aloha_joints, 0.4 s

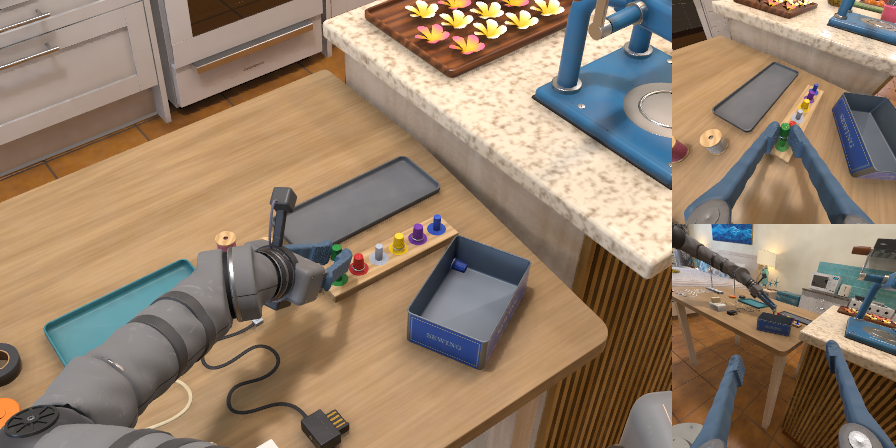R joints -25 34 21 124 -90 69 -106, 400 -249 146, 53 83 -18, 82 -45 34, 124. L joints 56 62 -79 93 -92 20 -28, 656 288 65, 66 -51 -55, -62 -79 -1, 14. Camera -194 350 935, 72 -6 -69, -10 -99 -2
[0.985, 1.090, -1.371, 1.614, -1.605, 0.344, -0.486, 0.11, -0.440, 0.592, 0.373, 2.160, -1.576, 1.206, -1.853, 1.00]

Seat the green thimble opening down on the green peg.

[0.965, 1.084, -1.373, 1.609, -1.612, 0.315, -0.483, 0.08, -0.440, 0.592, 0.373, 2.160, -1.576, 1.206, -1.853, 1.00]
